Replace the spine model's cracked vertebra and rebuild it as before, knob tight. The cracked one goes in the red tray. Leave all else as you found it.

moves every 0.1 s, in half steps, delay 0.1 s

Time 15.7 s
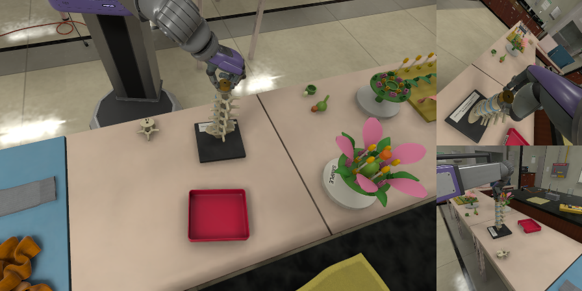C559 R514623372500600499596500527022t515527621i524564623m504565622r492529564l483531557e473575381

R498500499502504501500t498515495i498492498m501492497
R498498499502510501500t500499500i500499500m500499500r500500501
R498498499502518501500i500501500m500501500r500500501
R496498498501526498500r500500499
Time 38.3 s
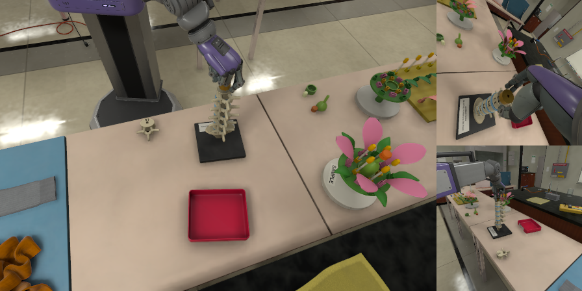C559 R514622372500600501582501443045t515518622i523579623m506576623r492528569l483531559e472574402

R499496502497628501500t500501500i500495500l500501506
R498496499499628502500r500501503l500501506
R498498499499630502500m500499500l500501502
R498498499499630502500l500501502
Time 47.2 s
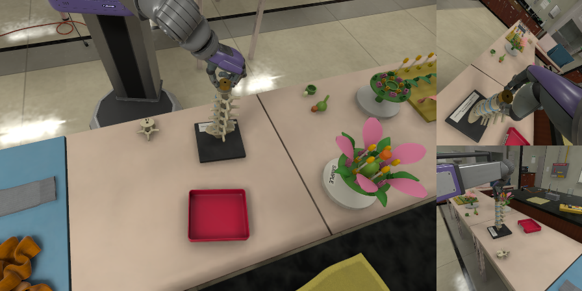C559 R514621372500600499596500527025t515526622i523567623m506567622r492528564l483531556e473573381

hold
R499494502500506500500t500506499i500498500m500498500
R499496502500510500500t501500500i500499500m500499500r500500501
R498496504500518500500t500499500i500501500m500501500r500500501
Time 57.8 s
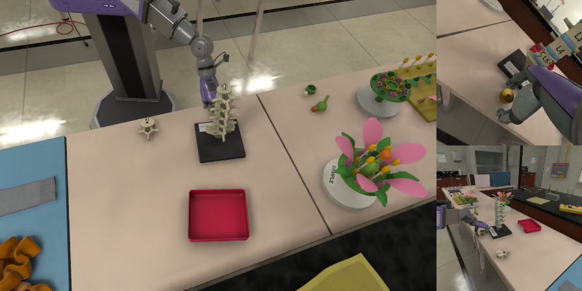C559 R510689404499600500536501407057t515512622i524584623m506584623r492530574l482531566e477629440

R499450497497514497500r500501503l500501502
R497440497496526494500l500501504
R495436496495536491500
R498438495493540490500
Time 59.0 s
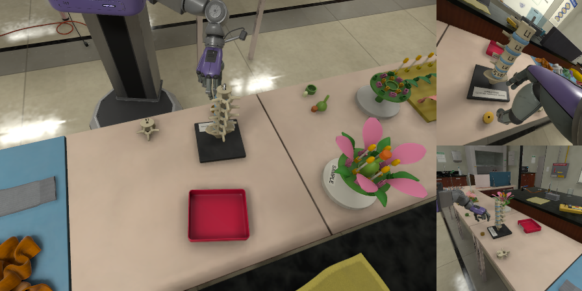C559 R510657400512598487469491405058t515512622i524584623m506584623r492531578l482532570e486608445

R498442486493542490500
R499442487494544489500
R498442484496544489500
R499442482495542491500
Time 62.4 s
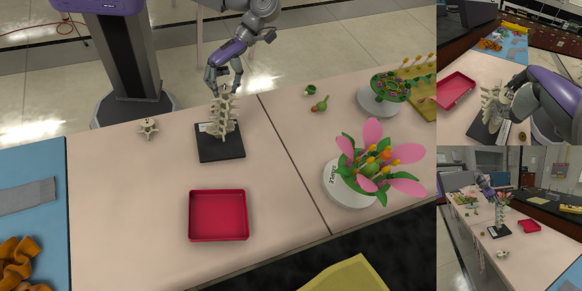C559 R513630373507592460402499482034t515520621i524569623m506568623r492530575l483532566e515585414

R500478500t501512498r500499496l501500496
R500454500t501514497i498489498m500490497r500499496l501499496
R499432502t502516496i498488498r500499496l501500496
R496424500t502517496m500489497r500499496l501500496
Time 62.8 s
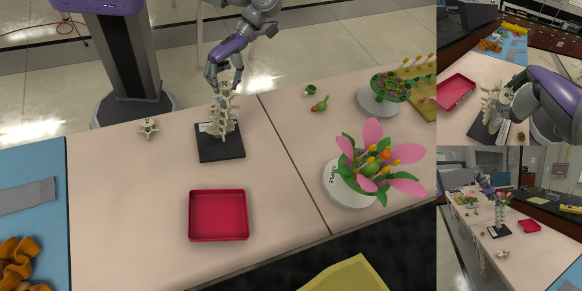C559 R514625373507592460402499482034t514519622i524569623m506568623r492529571l484531561e515582414

R486430498t502515497i499490498m500492497r500499496l500500497
R463456490t501517496m500491497r500499496l500500498
R431486482t501513497i499493498m500494498r500500496
R407518478t501515497i499492498m500493498l500500499
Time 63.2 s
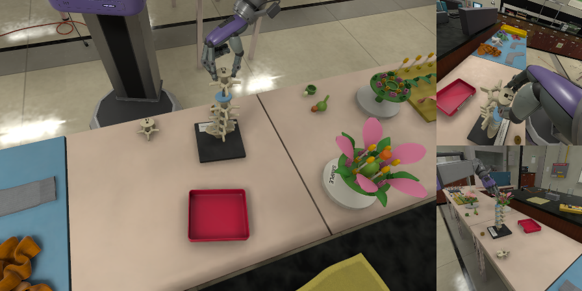C559 R510614372507592461402500481034t515518622i524567623m506567623r492528567l484531557e513572414

R399544476t501513497i499493498m500494498r500500497
R403564476i499493499r500500497
R410576477t501515497i499492499m500493498
R416584477t501517496i499491498m500492497r500501498
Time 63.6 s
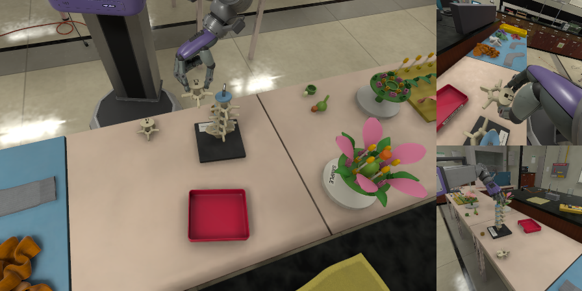C559 R492623367507592460402500481034t515518622i524568623m506567623r492528565l483531556e497578411

R420588479t501519496i499490498m500491497
R423592481
R426592480
R428594480
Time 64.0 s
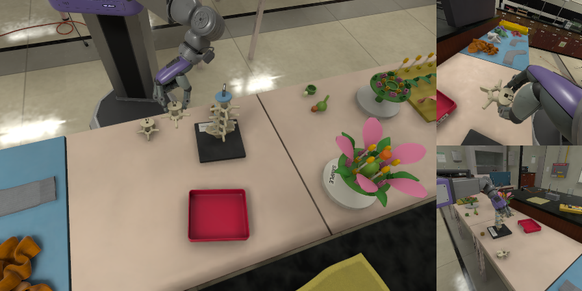C559 R477640363507592460402500481034t515518622i524567623m507567623r492529564l483531556e483592408

R429596481
R429594481
R428592480
R424592479
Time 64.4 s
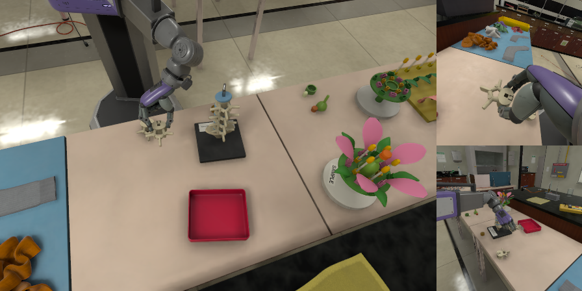C559 R464658359507592460402499481034t515518622i524567623m507567623r492529564l483531556e471608405

R421590480
R421586480
R421580480
R429570481
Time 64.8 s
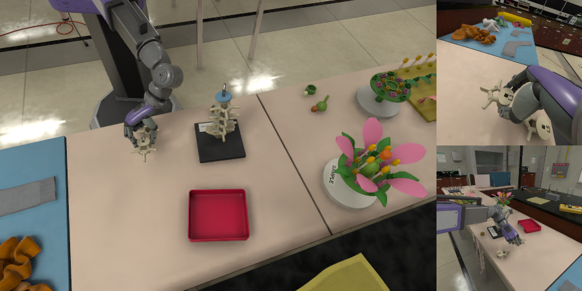C559 R450676354507592460402500481034t515518622i524567623m507567623r492529564l483531556e459622402

R445558486
R467544491
R484534497
R494520499
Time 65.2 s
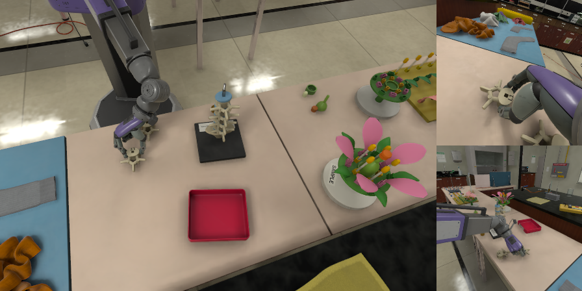C559 R441687352507592460402500481034t515518622i524567623m507567623r492529564l483531556e450632400

Rt501513497i499493499m500494498
hold
Rt501514497
hold
Rt500510498i499495499m500496499
Rt500503500i500498500m500498500r500500499
Rt500499500i500501500m500501500r500501500
Rr499500500
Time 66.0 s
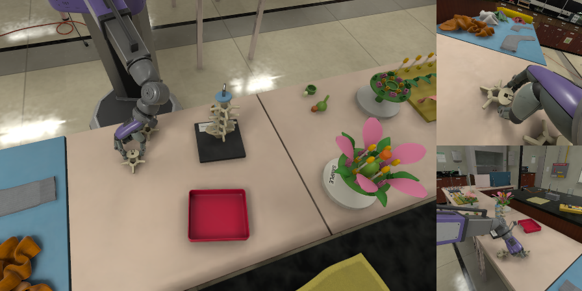C559 R440689352507592460402499482036t515517622i524568623m507567623r492529564l483531556e450635399

Rt500499500i500501500r499500500
Ri500501500m500501500r500500499
Rt500497500i500503500m500503500r500500499
Rt500495500i500508500m500509500r500500503l500499504
Rt500493500i499512500m500513500l500500505
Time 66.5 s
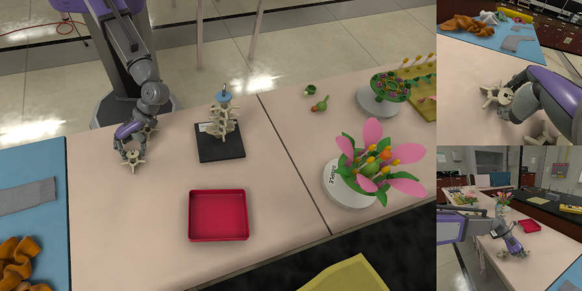C559 R440689352507592460402499482041t515515622i524571623m507570623r492529564l483531556e450635399

Rt500491500i499513500m500514500r499501509l500501509
Rt500492500i499511500m500511500l500501506
Rt500495500r499501506l500500506
R497496501t500499500r500501503l500500505
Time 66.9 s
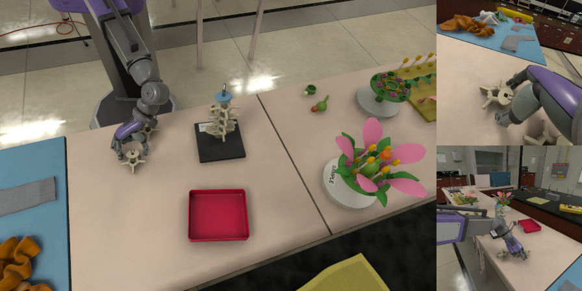C559 R440689352507592460402499482066t515505622i523586623m507586623r491530573l482531564e450635399

R499486502t500502500r500501503
R501470503r500501503
R510444507t500502500l500501502
R522424514l500501502
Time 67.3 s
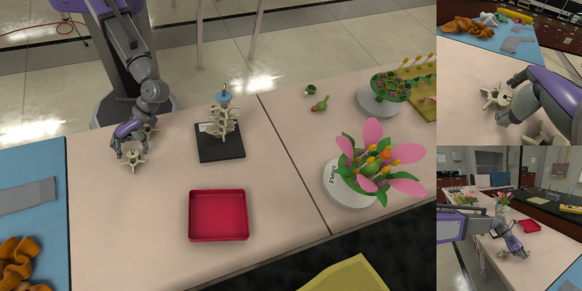C559 R441685352507592460402499482066t515506622i523587623m507587623r491531578l482531568e450633399

R543414526
R561414539
R573420546l500501501
R580424551
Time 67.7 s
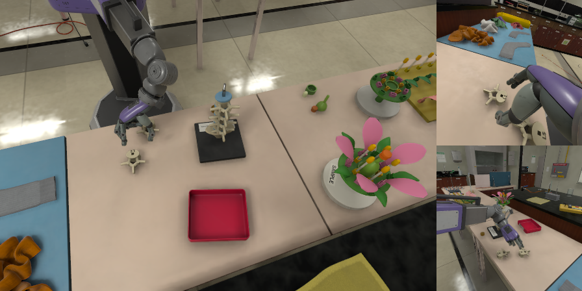C559 R449670357507592460402499482065t515507622i523587623m507587623r491531578l482532570e456621403

R584430553
R585434554
R587436555
R588438553
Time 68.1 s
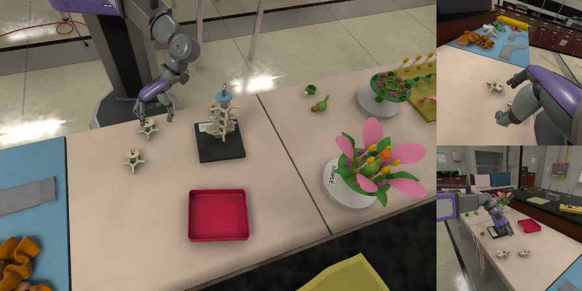C559 R465657367507592460402499482065t515507622i523587623m507587623r491531579l482532570e469609412

R591436552
R590436547
R592436544
R592436539
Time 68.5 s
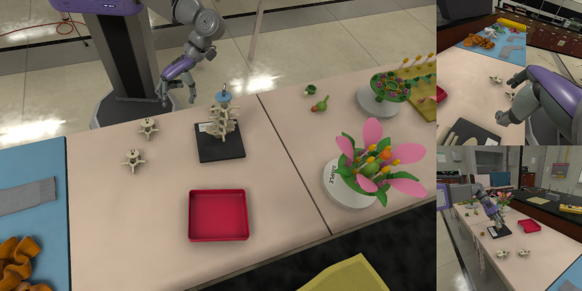C559 R482645377507592460402499482065t515507622i523587623m507587623r491531579l482532570e483600419

R598436531
R598442520
R598450501
R591464484499500497500
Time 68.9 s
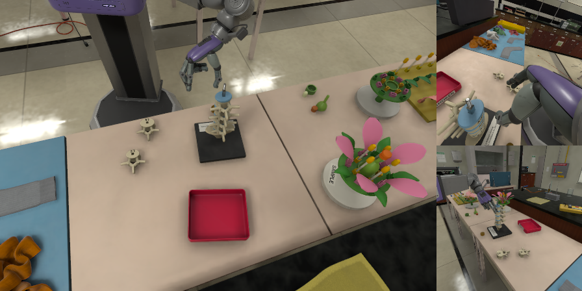C559 R501634382506592460402499482065t515507622i523587623m507587623r491531579l482532570e500590423

R568488465
R544508456
R521518459
R507518470
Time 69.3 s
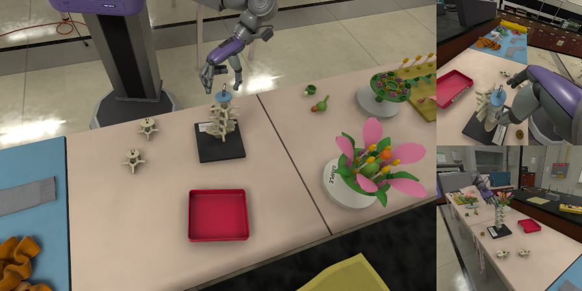C559 R513632376507591460402500482065t515507622i523587623m507587623r491531579l482532570e514587418

R500512485
hold
hold
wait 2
Rt500502500i500502500m499498500
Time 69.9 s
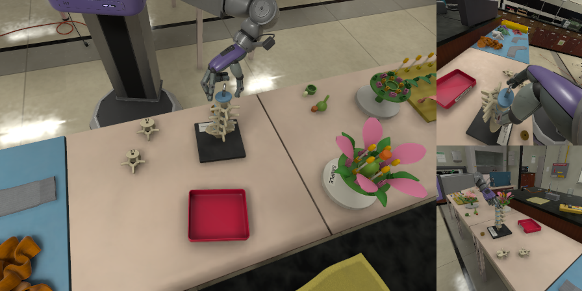C559 R514634373508591460402500482065t515507622i523587623m507587623r491531579l482532570e515589414

Rt500506500i500498500m499495500
Rt500509500i500494500m500491500
Rt500511500i500491500m500489500
Ri500490500m500489500
Rt500505500i500490500m500494500
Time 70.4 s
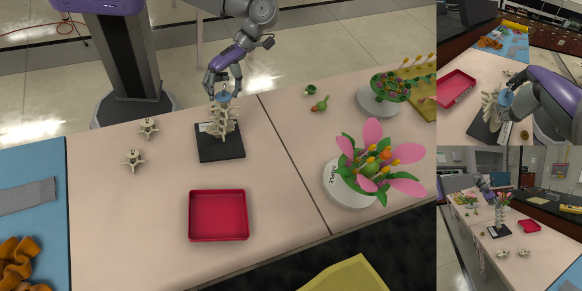C559 R514634373508591460402500482046t515517622i523579623m506576623r491531579l482532570e515589414

Rt500492500i500490500m500499500
Rt500497499i500501500m500496499r500500499
Rt500504498i500502499m500495498r500499497l501500498
Rt500511498i500498499m500492498r500499496l501499496
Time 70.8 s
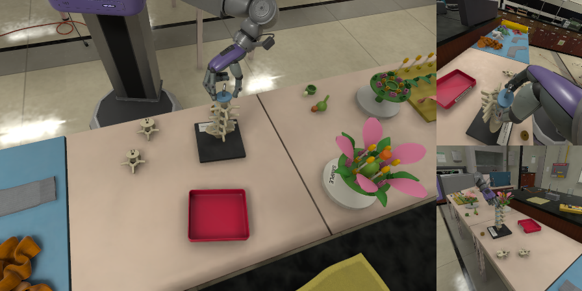C559 R514634373507591460402500482047t515513622i524575623m506574623r491531578l482532570e515589414

Rr500499496l502499496
Rt500510499i500494500m500490498r500499496l502499496
R498494499m500489498r500499496l501500496
R498484499t501510499r500499496l501499496
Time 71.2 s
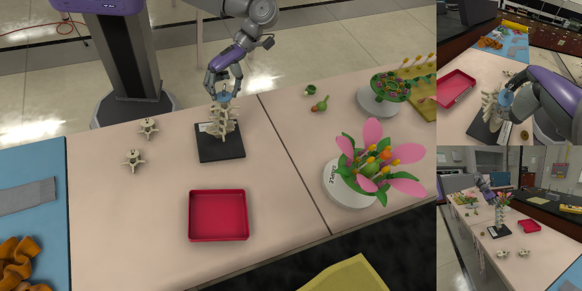C559 R514634373507591460402500482042t515517622i524574623m506573623r492530574l483531565e515589414

R498468499t501511498r500499496l501499496
R499442502r500499496l501500496
R500422500
R497416501t502511498r500499496l500500498
